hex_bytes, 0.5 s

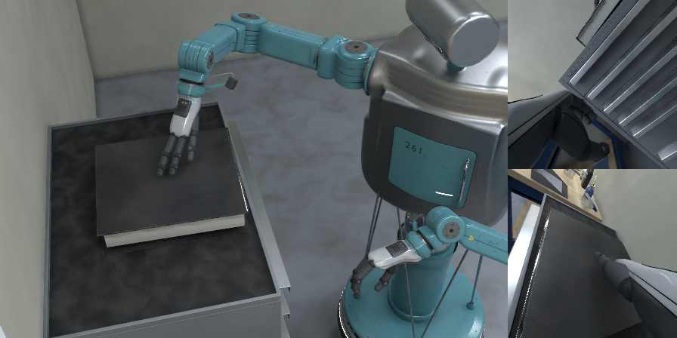R -174 984 1175, 6 99 11, -47 12 -87, 33, tips 55 104 75, 28 145 96, 5 159 94. L 225 1189 924, -35 92 -20, 86 40 31, 47, tips 15 -16 124, 21 -78 126, 4 -78 125. Camera 2011, -2 67 75, 100 3 0

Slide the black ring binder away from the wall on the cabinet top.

77089E5487D699E95ACA58008008007EB8217D37E87C282980080080080080080080D800800800800800800800800800
